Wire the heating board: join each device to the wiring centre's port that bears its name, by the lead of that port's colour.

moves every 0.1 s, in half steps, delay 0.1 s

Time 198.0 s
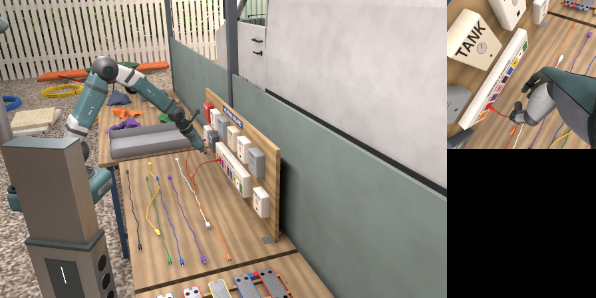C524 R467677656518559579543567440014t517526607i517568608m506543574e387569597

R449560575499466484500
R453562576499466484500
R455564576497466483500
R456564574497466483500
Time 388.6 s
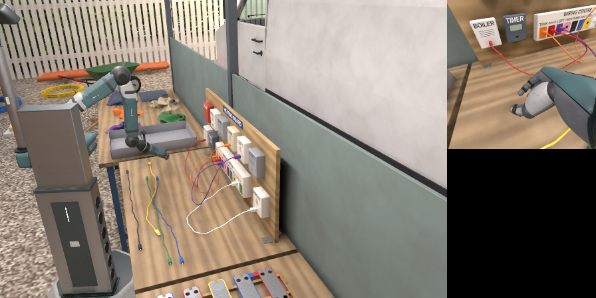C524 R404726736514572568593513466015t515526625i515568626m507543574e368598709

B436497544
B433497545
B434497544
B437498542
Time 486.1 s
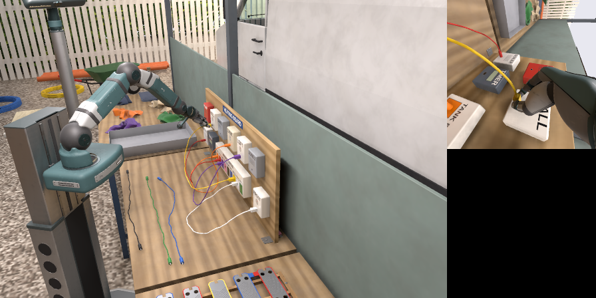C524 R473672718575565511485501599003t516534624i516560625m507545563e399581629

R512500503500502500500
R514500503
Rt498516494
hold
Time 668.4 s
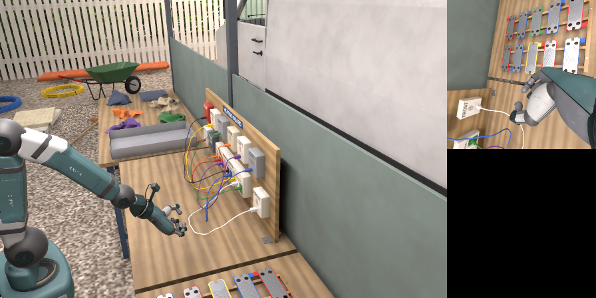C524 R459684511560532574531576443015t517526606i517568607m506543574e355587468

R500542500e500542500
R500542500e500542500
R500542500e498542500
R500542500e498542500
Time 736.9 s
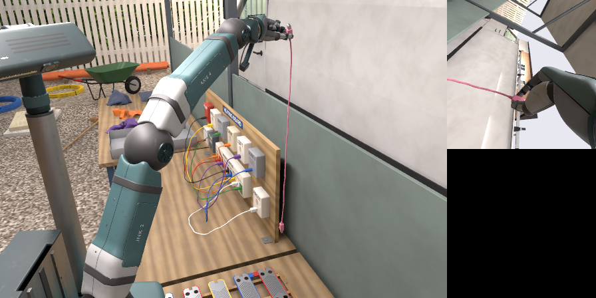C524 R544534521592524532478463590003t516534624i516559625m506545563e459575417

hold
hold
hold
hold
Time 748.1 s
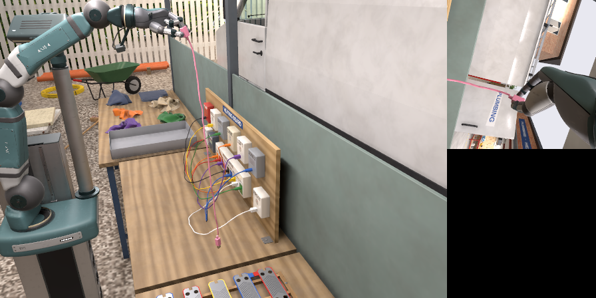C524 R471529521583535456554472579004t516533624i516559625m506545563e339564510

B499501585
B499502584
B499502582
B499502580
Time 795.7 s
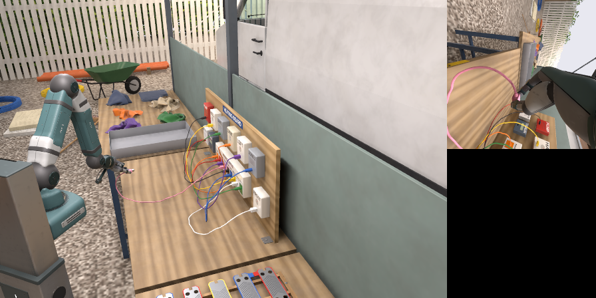C524 R375702649569562537452500588003t517534625i517559626m506545562e349581585

B537500500
Rt501518494 B549500500
B557500500
B559500499
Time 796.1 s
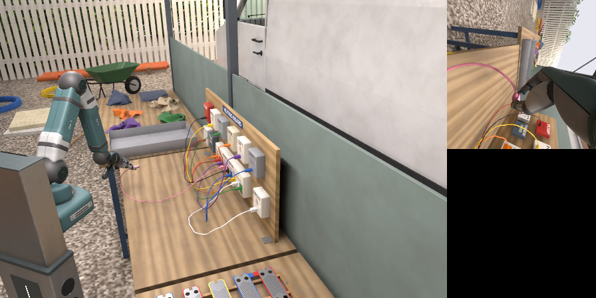C524 R381702662569562537453500588003t517534625i517559626m506545562e354581598

B558500499
B553500500
B544500500
B531500500
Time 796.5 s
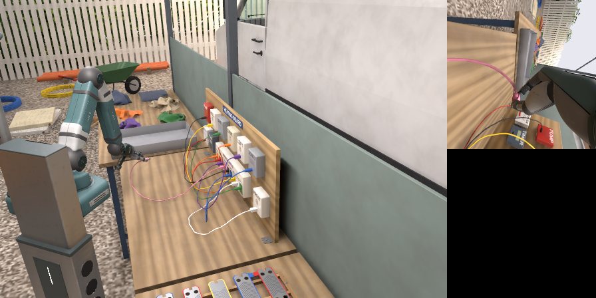C524 R391703684569562537453500588003t517534625i517559626m506545562e363581620

B516500500
hold
hold
hold
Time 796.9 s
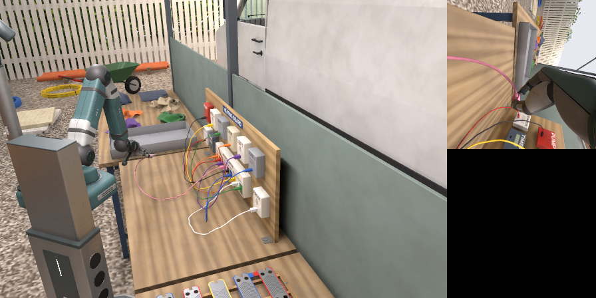C524 R394702692569562537453500588003t517534625i517559626m506545562e367581628

hold
hold
hold
R530492521500504500500
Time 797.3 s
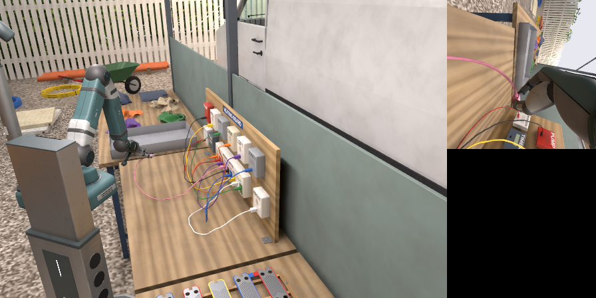C524 R394702692569562537453500588003t517534625i517559626m506545562e367581628

R562486544498510500500
R581486554498512500500
R583488552498512500500
R585492551498512500500
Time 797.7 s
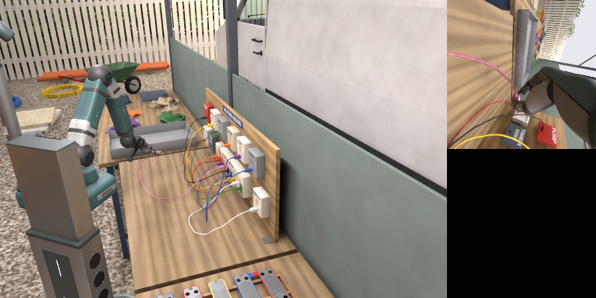C524 R404700699571562533458501591003t517534625i517559626m506545562e370582628

R587496551500512500500
R588500549500510498500
R586502549498510498500
R584506549498508500500
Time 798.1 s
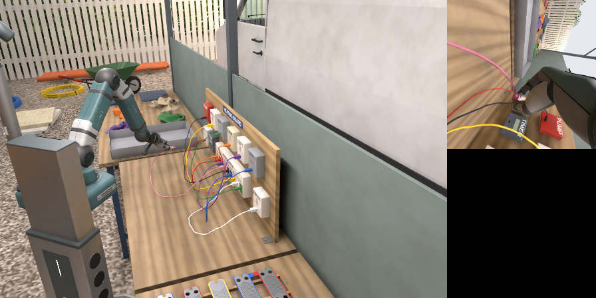C524 R425700711575562525466502594003t517534625i517559626m506545562e378588632

R582510548498508500500
R580514548500508500500
R577516549500506500500
R571518550500506498500
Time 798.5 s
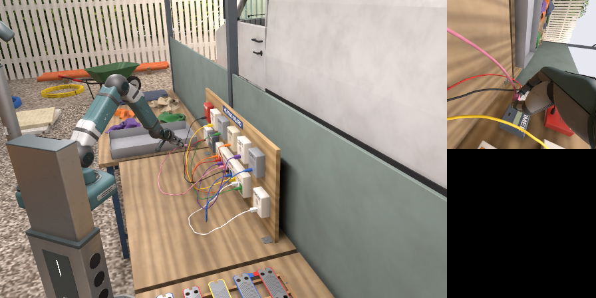C524 R442702721576562520472503596003t517534625i517559626m506545562e386598637

R565518549500504498500
R555518547500504500500t500519493
R546516545
R536516542
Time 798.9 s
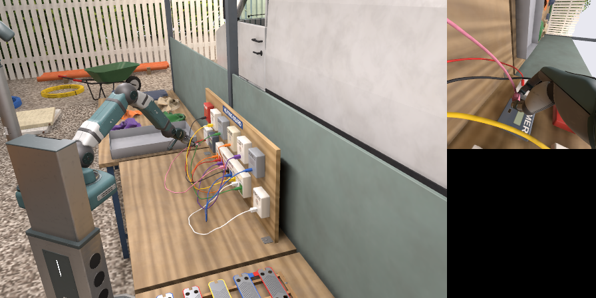C524 R455705730576562517475504597003t517534625i517559626m506545562e390606641

R529514537
R516510522
hold
hold
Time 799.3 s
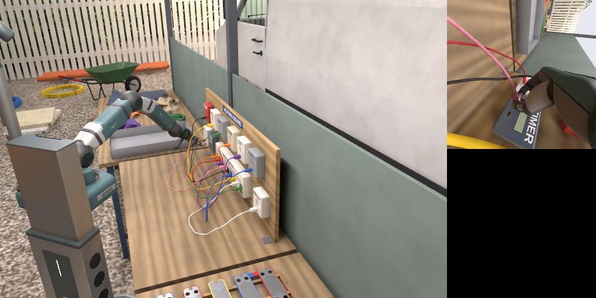C524 R461708738577562517476504597003t515534624i517559626m506545562e393615645

hold
hold
R514508493503504503500
R528516485503508503500
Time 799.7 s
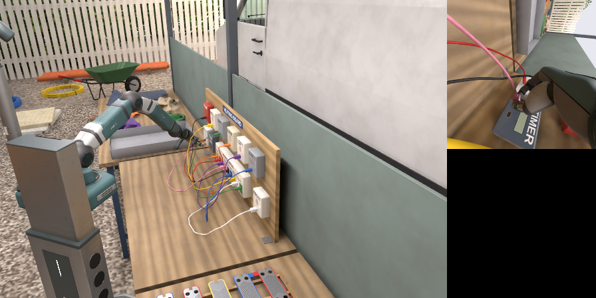C524 R461708737577562517476503597003t515534624i517559626m506545562e394615645

R532518486503508505500
R526512491503508505500
R517504497
R510502500
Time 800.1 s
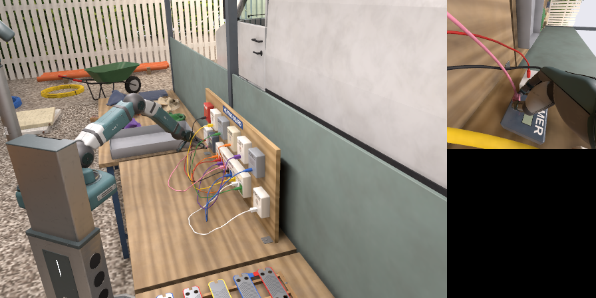C524 R466711735576564514481501598003t515534624i517559626m506545562e396618644

R505502503
R503500503
R505500503
R507500504
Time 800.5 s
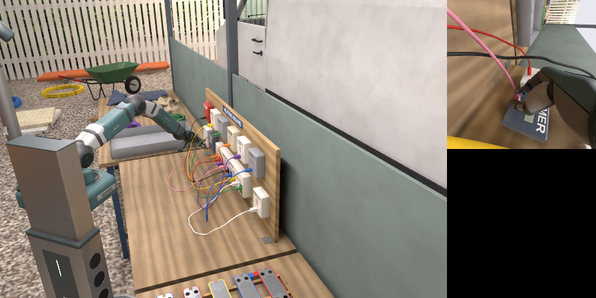C524 R468712735576564514482500598003t515534624i517559626m506545562e397619645

R507500504
R510500502
R512500503500502500500
R514500503
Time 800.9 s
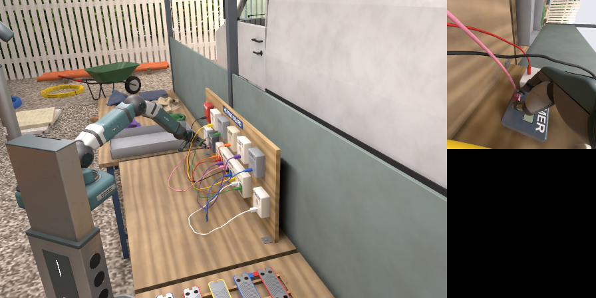C524 R469712735576564513482501598003t516534624i517559626m506545562e397620645

hold
hold
hold
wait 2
R502500500t500510497i501489496
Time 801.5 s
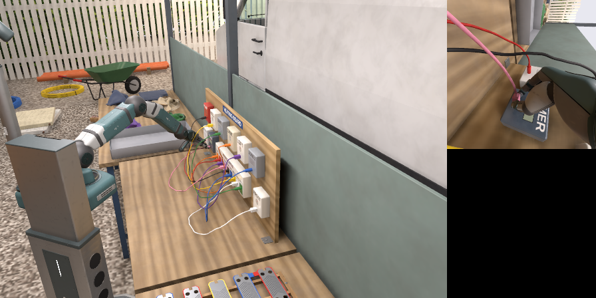C524 R470711736576564513482501598003t517534624i517559626m506545562e397620645

R498500500t500499500i500499500
R498500500t500498500i500502500
Rt500496500i500504500
R500500500500500500500t500495500i500506499m500500502
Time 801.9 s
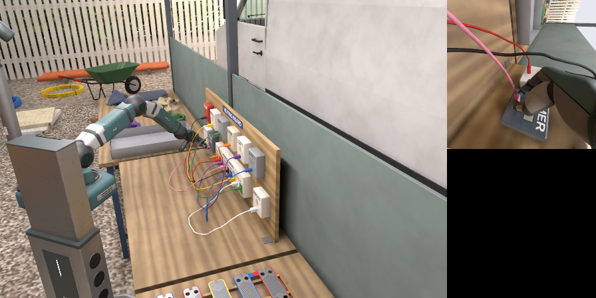C524 R469711736576564513482500598006t517532625i517561626m506545562e397620645

Rt499496500i498506499m500499507
R493502496t499499500i498503500m500498508
R485502493500498500500i499500500m500498508
R481502492m500498504
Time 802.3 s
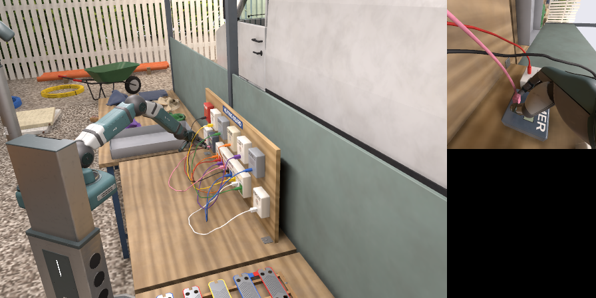C524 R468712735575564513482500598012t516528625i515567626m506543569e397619644

R481504492500498500500m500500502
R481504492m500501502
R481504492500498500500m500501502
hold
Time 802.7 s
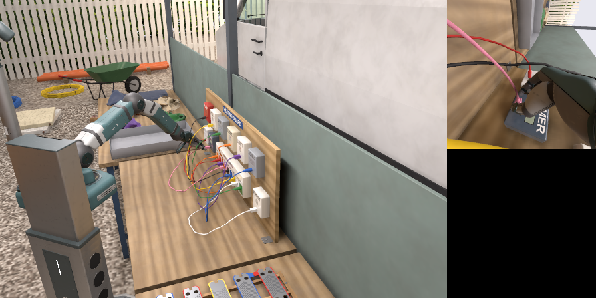C524 R464712733575564514481500598010t516529625i516566626m507543572e396617644

R496500499
Rm500501501
hold
Rt500505500i500495500
R502498502
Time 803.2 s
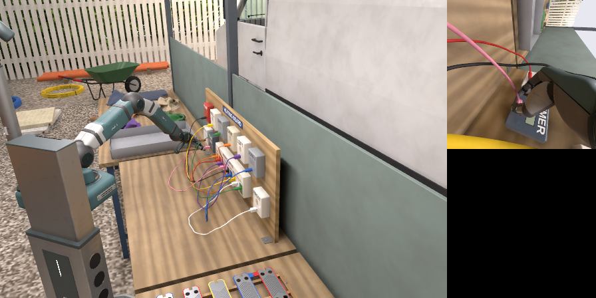C524 R463713733575564515480500598011t516529625i516565626m507544574e395616644

R502496502t499505500i500494500
Rt499505500i500494500
Rt500505500i501494500
Rt500505500i501494500
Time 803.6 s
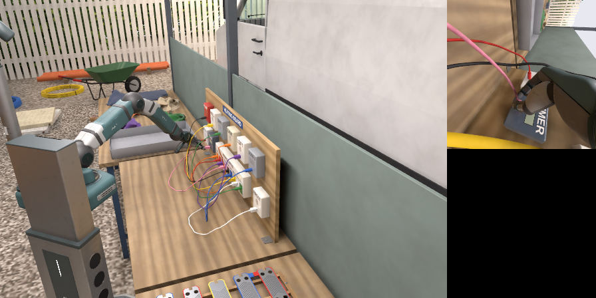C524 R463712734575564515480500598001t515535625i516558626m507544574e395616644

Rt500505500i501494500
Rt500501499i500497499
Rt501511497i502488496m500500499
R507500504t502520493i504480492m500500497
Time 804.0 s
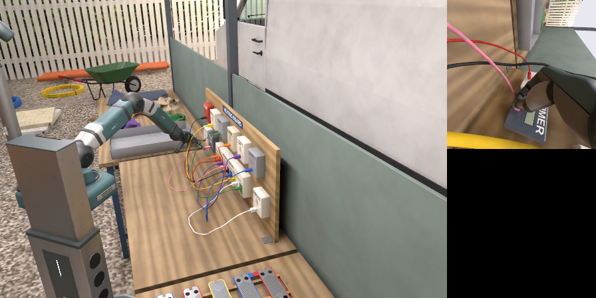C524 R463712733575564515480500598000t515537625i516555626m507544574e395616644

R511502504t503525490i505475489
R518500504500502498500m500500497
R522500503t502524490m500500497
R524500503m500500497
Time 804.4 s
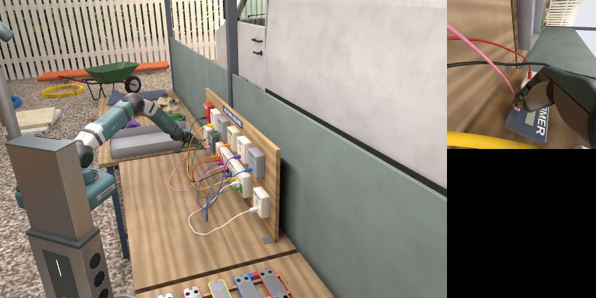C524 R464712734576564514481501598000t516539625i516554626m507544570e396617644

R528500502500504500500m500500497
R528500502
R532502503m500500497
R532500503
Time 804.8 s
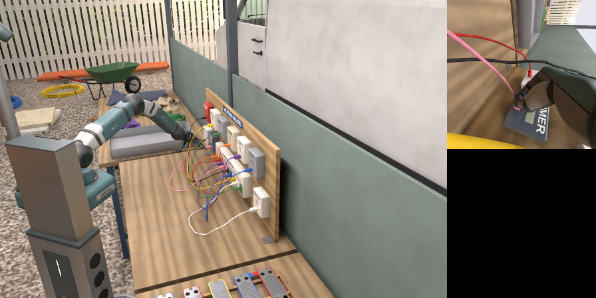C524 R466712734575564513481501598000t517539625i516554626m507544567e396618644

R533500501502502498500
R533504501m500500497
R531506500
R518504500
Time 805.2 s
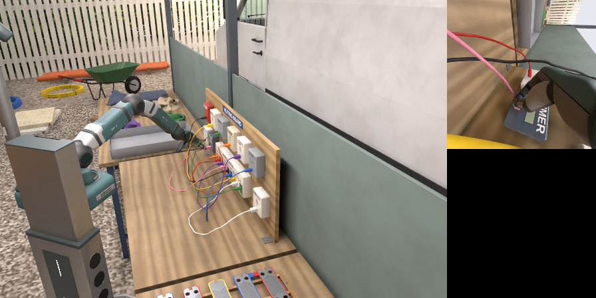C524 R466712734575564514482501598000t517539625i516554626m507544564e396618644

R506504501502500498500
R502502500
R502502498500500500500
R502502498
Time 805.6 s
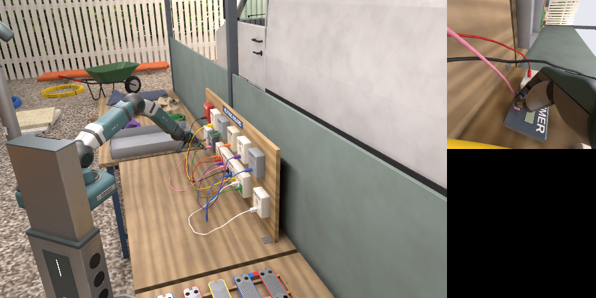C524 R465712734576564514481500598000t517539625i516554626m507544563e396617644

R502502500500500500500
hold
R502502500
hold
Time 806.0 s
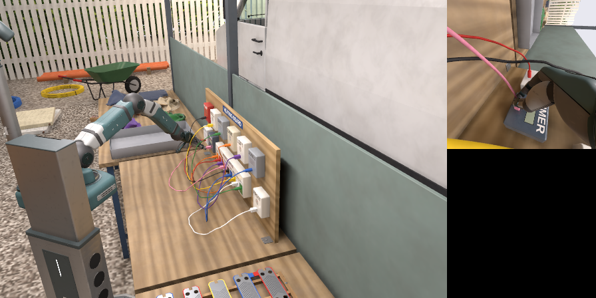C524 R465712734575564515481500598000t517539625i516554626m507544563e396617644

hold
R500500500t500518493i503481492m500501500
R498496500t499491502i500509502m500499503
Rt498460501i497541501m500499509
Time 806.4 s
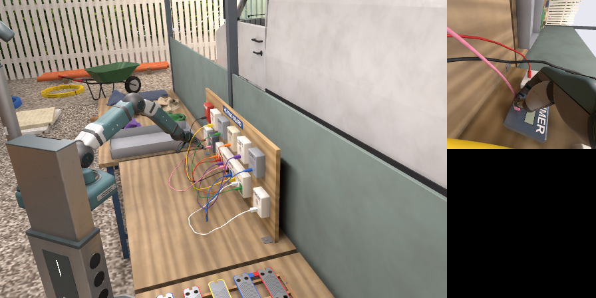C524 R465712734575564515481500598000t517539625i520554626m507544563e396617644

R500494498t499453499i497550498m500500508
R499484494t500456496i497543495m500500506
R492472488t500477496i499521495m499500504
R483462484500498500500
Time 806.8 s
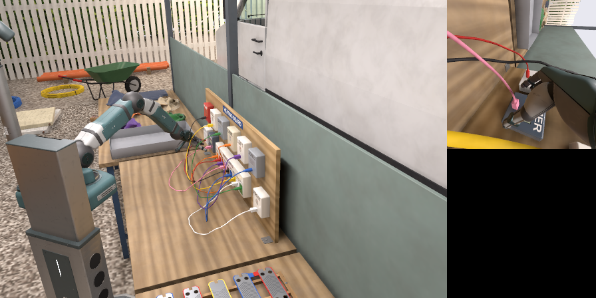C524 R464709733575564515481500598067t515490624i516602625m506543572e395613643

R475456482m500500502
R466456478500498500500
R457458472500496500500
R447462468498496500500
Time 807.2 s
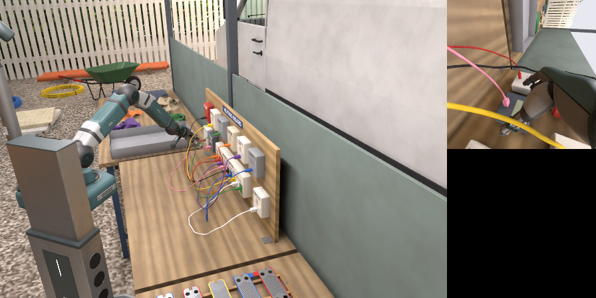C524 R458701729575564516479500598071t515487623i515604624m506543574e392606640

R442464467500496500500
R437470462500494500500
R433474459500494500500
R429480458498494502500
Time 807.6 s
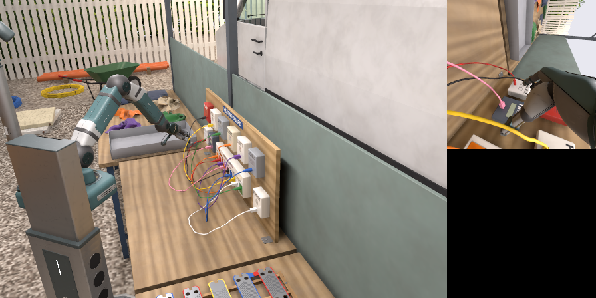C524 R445694722575563519475500597071t515487623i515604624m506543574e385594634

R428482456498492502500
R426486454500492500500
R425490451500492500500
R425492451500492502500
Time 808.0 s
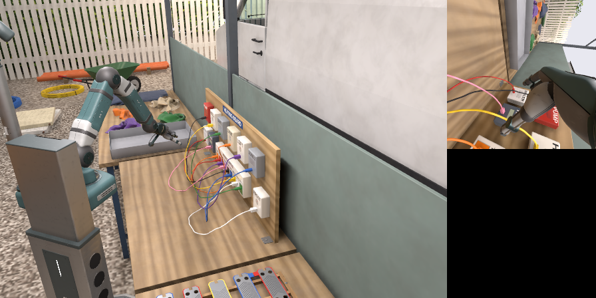C524 R429690712574563523470500595071t515487623i515604624m506543574e377584628

R426494452500492502500
R429496450500492500500
R431496450500490500500
R436496454500492500500
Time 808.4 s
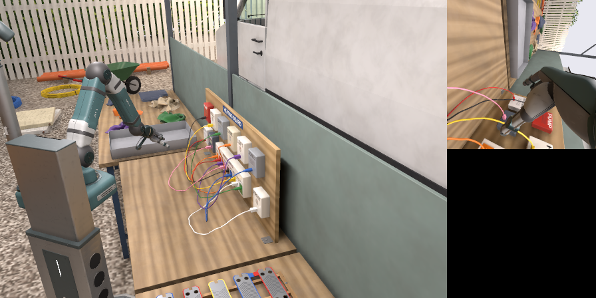C524 R412689700572564528464500593071t515487623i515604624m506543574e369576619

R441498459500492500500
R449500462498492500500
R456502466498494502500
R474500480
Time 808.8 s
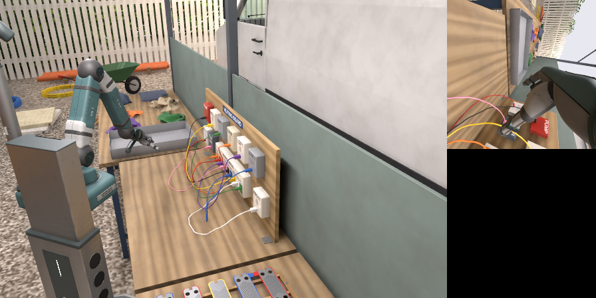C524 R402688693571563532459500591071t515487623i515604624m506543574e365573615

R491500494500498500500
hold
R502500500500500500500
hold
